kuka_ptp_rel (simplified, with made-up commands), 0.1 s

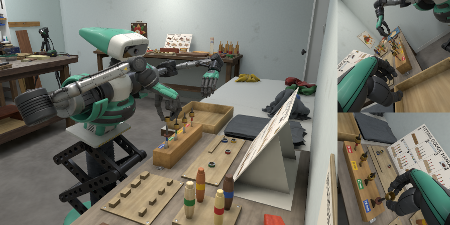R joints 139 74 -94 126 104 -70 16, 453 -173 182, 1 0 -100, 77 64 1, 16, tips 15 30 125, 24 61 126, 7 61 125, -10 42 59, -22 41 54. L joints 71 91 -42 106 147 -81 -68, 427 291 150, 3 -34 -94, -8 94 -34, 34, tips 15 -22 125, 21 -71 125, 4 -71 126, -12 -72 122, -27 -74 109. Torso joints 135. Base. Camera 901 -1038 524, -43 84 -32, 89 45 0

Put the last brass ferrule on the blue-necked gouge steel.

R: PTP_REL {A1 -0.06, A2 0.08, A3 0.02, A4 0.10, A5 -0.03, A6 0.21, A7 0.14}
R: GRIP(1.1)
L: PTP_REL {A1 -0.01, A2 0.08, A3 -0.02, A4 0.04, A5 0.07, A6 0.02, A7 -0.06}
L: GRIP(34.2)
